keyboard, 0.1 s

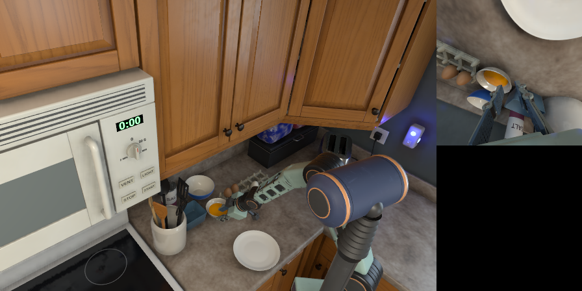R 79 1095 981, -40 81 42, -20 37 -91, 32. Camera 1171, 3 59 81, 100 -6 0

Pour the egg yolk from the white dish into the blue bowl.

> a4 f8 w4
